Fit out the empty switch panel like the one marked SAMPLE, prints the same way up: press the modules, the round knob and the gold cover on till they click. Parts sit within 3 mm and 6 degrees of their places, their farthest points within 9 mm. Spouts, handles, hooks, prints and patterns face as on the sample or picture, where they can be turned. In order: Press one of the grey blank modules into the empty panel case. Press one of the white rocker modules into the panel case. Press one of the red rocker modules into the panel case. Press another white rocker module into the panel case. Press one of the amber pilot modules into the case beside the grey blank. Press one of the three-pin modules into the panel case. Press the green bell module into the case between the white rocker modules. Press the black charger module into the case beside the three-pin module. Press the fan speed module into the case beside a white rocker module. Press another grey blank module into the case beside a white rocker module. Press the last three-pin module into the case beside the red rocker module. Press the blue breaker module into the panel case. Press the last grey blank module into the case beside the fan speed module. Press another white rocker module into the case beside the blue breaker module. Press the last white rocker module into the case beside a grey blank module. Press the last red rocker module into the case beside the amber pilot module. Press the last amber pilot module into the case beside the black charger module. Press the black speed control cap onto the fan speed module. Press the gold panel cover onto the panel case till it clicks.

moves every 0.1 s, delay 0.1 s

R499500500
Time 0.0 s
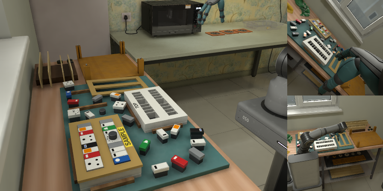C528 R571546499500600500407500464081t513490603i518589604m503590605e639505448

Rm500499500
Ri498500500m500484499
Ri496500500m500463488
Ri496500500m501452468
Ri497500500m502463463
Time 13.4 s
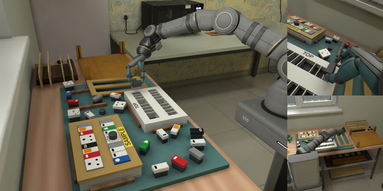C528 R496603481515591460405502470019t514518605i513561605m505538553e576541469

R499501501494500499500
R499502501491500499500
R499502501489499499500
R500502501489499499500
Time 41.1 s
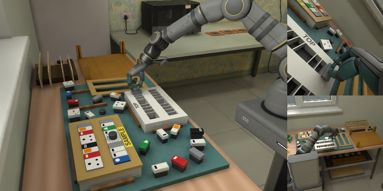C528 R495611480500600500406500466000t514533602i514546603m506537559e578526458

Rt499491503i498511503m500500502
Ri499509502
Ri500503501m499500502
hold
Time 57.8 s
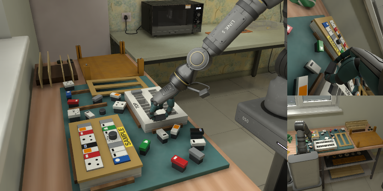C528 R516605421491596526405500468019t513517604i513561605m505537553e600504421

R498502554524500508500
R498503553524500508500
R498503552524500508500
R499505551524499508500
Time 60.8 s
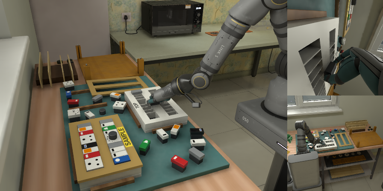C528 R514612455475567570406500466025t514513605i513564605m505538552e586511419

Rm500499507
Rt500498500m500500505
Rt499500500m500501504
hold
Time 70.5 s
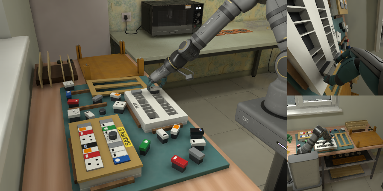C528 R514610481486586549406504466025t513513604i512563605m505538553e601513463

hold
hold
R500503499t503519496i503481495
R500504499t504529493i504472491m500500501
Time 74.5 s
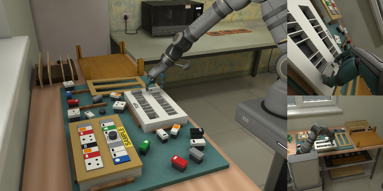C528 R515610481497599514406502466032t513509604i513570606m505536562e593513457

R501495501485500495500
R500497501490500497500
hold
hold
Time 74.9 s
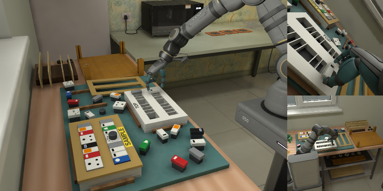C528 R515608481502600500406502465032t513509604i513570606m505536562e591515459

R500500500499500500500
hold
hold
hold
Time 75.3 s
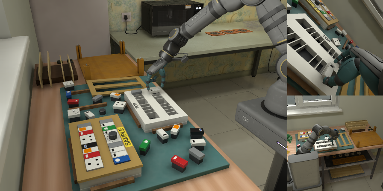C528 R515608481502600499406502465032t513509604i513570606m505536562e591516459

R499500500500500501500t500505500i500495500
R498501500501500502500t500511500i500490500
Rt500511500i500489500
Rt500511500i500491500
R499502500t500503500i500493500
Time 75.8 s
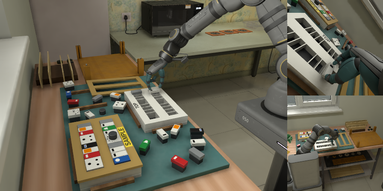C528 R515609481500600500406500465016t513519605i513559606m505536562e592516459

R499505500t500503500
R499510500t500502499i501495499
R500514500t500509498i501490497m500500499
R500515500t500501500i500499500m500500501
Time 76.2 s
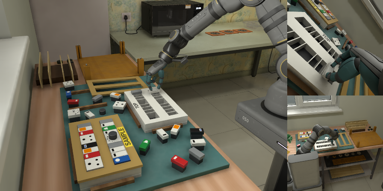C528 R514610481500600500406500465011t513522604i513555605m505536562e591516460

R501516500t500505499i501494499m500500499
R500514500t500507498i501493498m500500498
R500513500t500509497i501491497
R500507500t500508498i501492498m500500497
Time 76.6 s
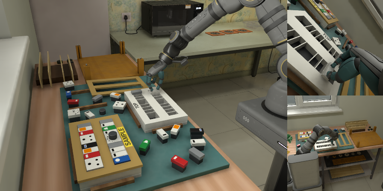C528 R514611481500600500406500465005t513526603i513549604m506536560e591517460

R500501499i501495499m500500497
R498498498t500504500i500501500
Rt499495502i498511503m500500502
Rt499492503
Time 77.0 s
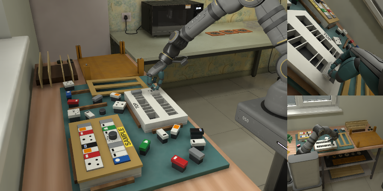C528 R515611481501600500406501465000t513530602i514547603m506536558e591517460

hold
Rt500497501i499506501m500500502
Rm500500502
Ri500504501
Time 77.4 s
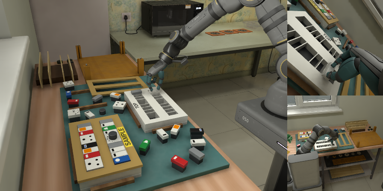C528 R515610481500600500406500465009t512524605i513555605m506536561e591516460

Re494499492
Re488499486
Re484499480
Re483500478
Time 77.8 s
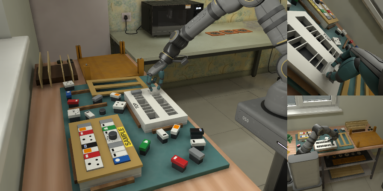C528 R515610481500600500406500465010t512523605i513556606m506536562e588516456

Re482501478
Re481503477
R499500499t500498500i499503500e482503478
R499497499t500493500i499510499e488502482
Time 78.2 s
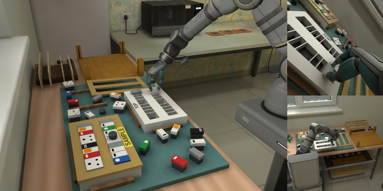C528 R515610481500600499406500465011t512523605i513556606m506536562e583517449

R499494497500501500500t500487500i500517499
R501491490500504500500t500486500i500516499
R502490480500507500500i500508500
R504491463500511500500i500501500
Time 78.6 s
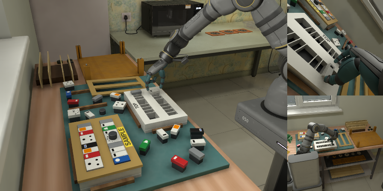C528 R515608478500600499405500469033t512509605i512573605m506536562e583515445

R506494448500515500500
R507496436500518500500
R508498431500520500500
R508499429500521500500
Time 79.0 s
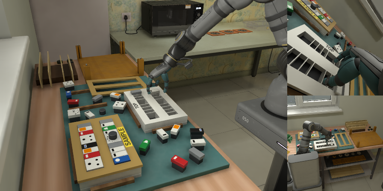C528 R517606461500600500401500486034t512508605i512571605m506536562e591507436

R509500430500521499500
R509500435500519500500
R507500442500517500500
R507500445500516500500
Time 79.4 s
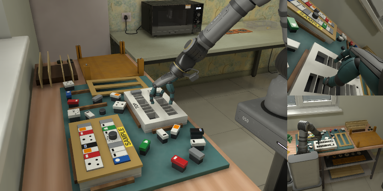C528 R520606439500600500400500508034t512508605i512571605m506536562e600503429

R507501442500517499500
R508501436500518499500
R508501431500520499500
R509500429500520500500
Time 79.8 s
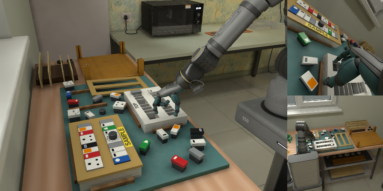C528 R523607420500600500404500528034t512507605i512571605m506536562e602503424

R509500429500521500500
R509500430500520500500
R509501431500520500500
R509503434500519500500
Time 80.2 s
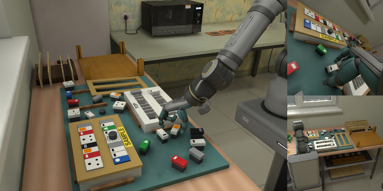C528 R526607397500600500413500549034t512507605i512571605m506536562e598505416

R507506444500517500500
R506509458500513500500
R503509475500509500500
R501507488
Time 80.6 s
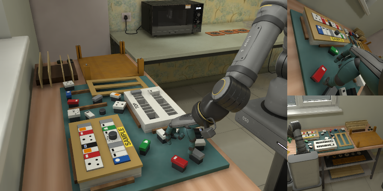C528 R528609382500600500422500562034t512507605i512571605m506536562e593510408

R500504496
hold
hold
hold
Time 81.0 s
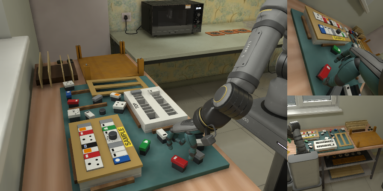C528 R528610381500600500423500564034t512507605i512571605m506536562e592511407

hold
hold
hold
R499500502
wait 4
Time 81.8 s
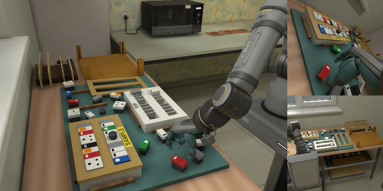C528 R528610381500600500423500564034t512507605i512571605m506536562e592511407

R500501500
R500503500499501500500
R500508500
R500511501
R500515501
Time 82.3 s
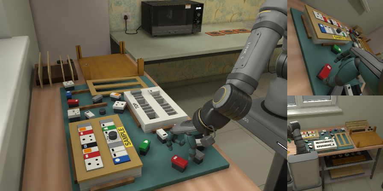C528 R528612381500600500423500564034t512507605i512571605m506536562e591511406

R500515501
R500514500
R499511500
hold
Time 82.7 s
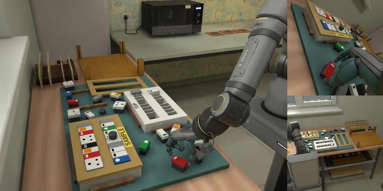C528 R528617381500600500424500564034t512507605i512571605m506536562e589513404

hold
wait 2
Rt500505500i500494501
R500500501
Ri500495500
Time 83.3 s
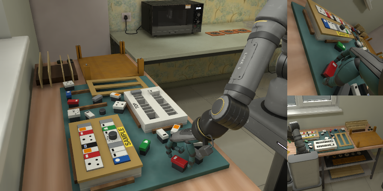C528 R528617381500600500424500564031t512509605i512569606m506536562e589514404

Rt500504500i500495500
Rt500504500i500494500
Rt500501500i500497500
Rt500507499i501492499m500500499
Rt501513498i502487497m500500497
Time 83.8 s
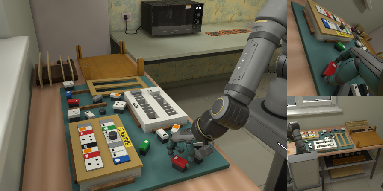C528 R528617381500600500424500564026t512512605i512564606m506536562e589514404

R500498500t501515498i502485497
R500494500500499500500t501517497i502484496m500500497
R499486501500496500500m500500497
R499478504500492500500
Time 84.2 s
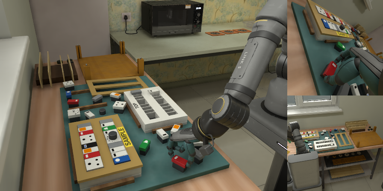C528 R528616381500600500423500564024t513513605i513563605m506536558e590513405

R497470509500488500500m500500497
R495466517500484500500
R491467528500482500500
R488474539500480499500m500500498
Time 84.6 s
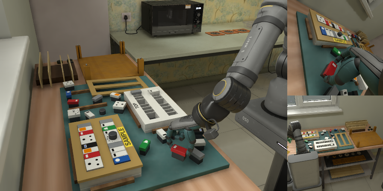C528 R527606385500600499414500551024t512513605i513563605m506536555e596507412

R486483547500479499500
R484491552500477500500
R484497555501477500500m500501499
R484499556500477500500
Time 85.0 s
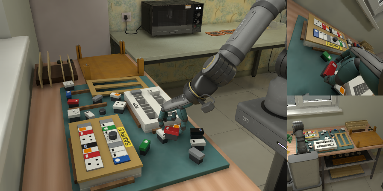C528 R522602400500600500404501528024t512513605i513563605m506537554e602503420

R484500555500478500500
R485500551500479500500
R486500547500481500500
R487500543501482500500
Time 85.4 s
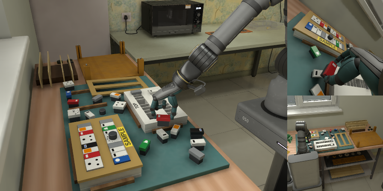C528 R517602417501600499400501505025t512513605i513563605m506537553e601503427

R487500541501483501500
R488500540500484501500
R487500543500483501500
R486500547499481500500
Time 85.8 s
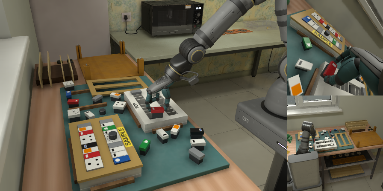C528 R513603429501600500401501487025t512513605i513563605m506537553e598506443

R485500546500481501500
R487501541500483501500e502529559
R492503529500488501500e502522538
R495504516
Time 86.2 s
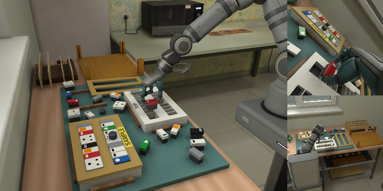C528 R509603442500600500405500468025t512513605i513563605m506537553e598514463

R498503507500497500500
hold
Rt502516497m500501499
hold
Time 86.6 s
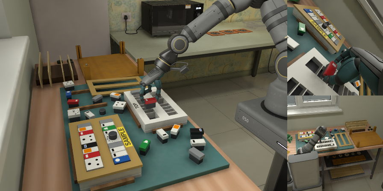C528 R509604444500600500406500466025t513513605i513563605m506538553e598516465

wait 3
R500500499
hold
hold
R500500499
hold
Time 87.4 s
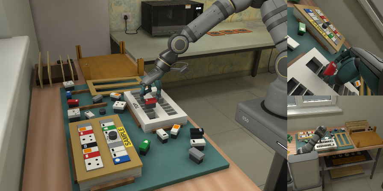C528 R509604444500600500406500466025t513513605i513563605m506538552e598516465

hold
R498502499501499500500
R496504499501498500500
R496507499
R497509500
R499511500
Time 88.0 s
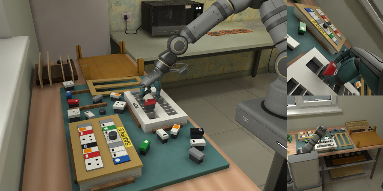C528 R508606444500600501406501465025t513513605i513563605m506538552e597517465

R500512500
R500511500
R500509499
R500506499
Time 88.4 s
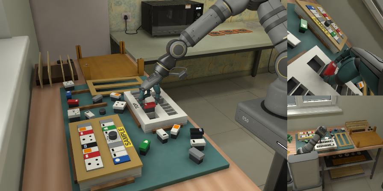C528 R508609444500600501407501464025t513513605i513563605m506538552e595518465

hold
R500502500
hold
hold
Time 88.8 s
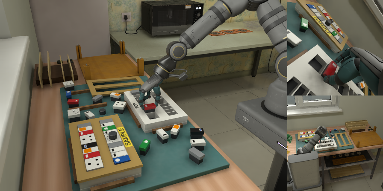C528 R508610443500600501407500464025t513513605i513563605m506538552e595518465

R500503500t502526494i503477494m500499501
R500504500t503536488i504467488
R500507500500500500500i504467487
R500509500
R500512500t503536488
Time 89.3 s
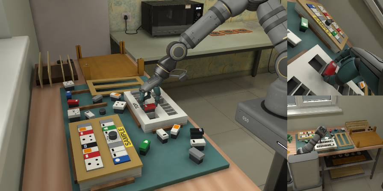C528 R508610444500600501407500465024t513514604i514562605m506537553e594518465

R500514500
R499514499
R500514499
R500515499t503535488i503466486m500501499
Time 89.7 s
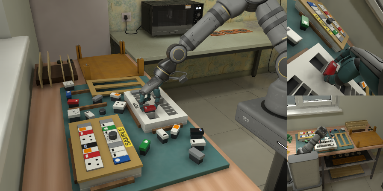C528 R508612444499600501406500465024t513514605i514562605m506537553e593519466

R500516500
hold
hold
hold
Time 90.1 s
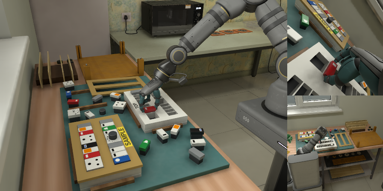C528 R508613444499600501406500465025t513512604i515561605m506538552e592520465

R501507499t502528493i501475492
R501503499t501510499i500491499
R501502499t500499500i501500500
R500501500t501499500i502501500
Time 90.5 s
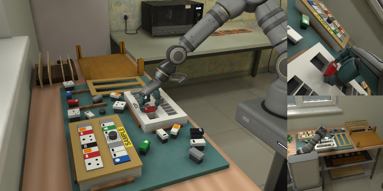C528 R508613444500600501406500465027t512511604i514563605m506538552e593520466

R500498500t500499500i501502500
R500494500t501498500i501502500
R500489500t500495500i500505501m500499502
R500487500t500497500i499505501m500499505
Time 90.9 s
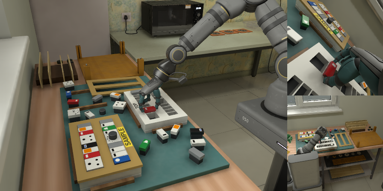C528 R508612444500600501407500464031t513508604i515565605m506538553e594519466

R500490499t500499500i498504500m500498506
Rt500502500m500499506
Rm500500505
Rt500502500i499500500
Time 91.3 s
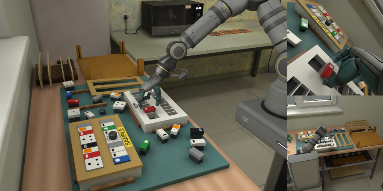C528 R508610443500600501407500464032t513508604i513569605m506536560e595518465

Rm500500502
hold
R500500500t500506500i500494500
R501500501499500500500t500511500i500489500
Rt500512500i500488500
